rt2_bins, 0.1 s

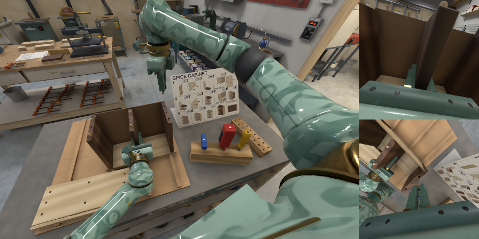R 529 -213 1200, -1 0 -100, 72 -69 -1, 6. L 522 -66 1002, 97 -22 -10, -22 -97 0, 16. Base. Head -30 45. Camera 107 -41 1479, 61 -35 -71, -50 -87 0

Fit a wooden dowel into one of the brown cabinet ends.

0 128 128 128 128 128 128 255 128 128 128 128 128 128 255 128 128 128 128 128
